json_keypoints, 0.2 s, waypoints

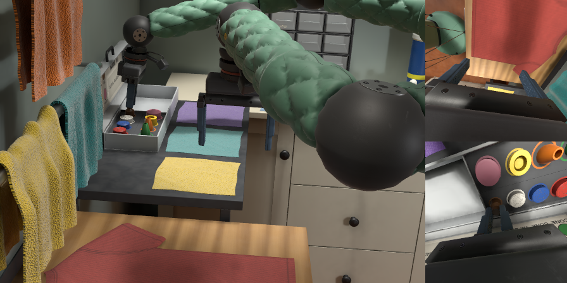R 959 -526 79, 11 0 -99, 0 100 0, 17. L 619 161 252, 0 0 -100, 100 0 0, 110. Base. Camera 562 1331 708, 8 -93 -37, -99 -10 4
{"right": {"points": [946.3, -526.6, 198.4, 959.1, -544.5, 79.0, 959.2, -507.6, 79.2]}, "left": {"points": [619.5, 160.7, 372.3, 684.2, 160.6, 252.1, 554.2, 160.7, 252.5]}, "base": [0.0, 0.0, 0.000]}

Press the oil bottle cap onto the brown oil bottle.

{"right": {"points": [946.1, -525.7, 189.0, 958.3, -535.3, 69.6, 958.4, -515.3, 69.7]}, "left": {"points": [619.9, 160.6, 372.1, 684.5, 160.5, 251.9, 554.5, 160.6, 252.4]}}
